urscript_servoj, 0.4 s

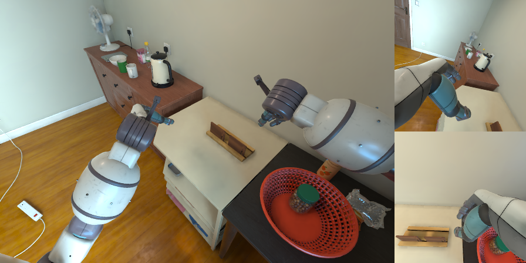R joints 73 42 -66 115 30 -99 120, 719 -137 1068, 30 27 -91, 61 -79 -4, 25, tips 21 35 153, 30 81 155, 6 81 155. L joints 20 23 -8 131 -9 -85 100, 658 285 1070, 72 -29 -63, -37 -93 0, 91, tips 21 -2 153, 30 -113 155, 5 -113 154. Torso joints 546. Base. Head 12 44. Camera 140 19 1529, 70 15 -70, 21 -98 0
servoj([1.2737, 0.7249, -1.1537, 2.0028, 0.5209, -1.7245, 2.0965]) # right
rq_move(201) # right
set_thumb([0.021, 0.035, 0.153]) # right
set_index([0.030, 0.081, 0.155]) # right
set_middle([0.006, 0.081, 0.155]) # right
servoj([0.3532, 0.4070, -0.1432, 2.2802, -0.1614, -1.4840, 1.7471]) # left
rq_move(61) # left
set_thumb([0.021, -0.002, 0.153]) # left
set_index([0.030, -0.113, 0.155]) # left
set_middle([0.005, -0.113, 0.154]) # left
set_torso([0.546])
set_base([0.000, 0.000, 0.0000])
set_head([0.2108, 0.7677])

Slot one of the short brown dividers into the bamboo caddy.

servoj([1.2725, 0.7275, -1.1527, 2.0062, 0.5202, -1.7226, 2.0981]) # right
rq_move(200) # right
set_middle([0.006, 0.081, 0.154]) # right
servoj([0.3534, 0.4062, -0.1450, 2.2816, -0.1659, -1.4864, 1.7476]) # left
set_base([0.003, 0.002, 0.0570])
set_head([0.2083, 0.7676])
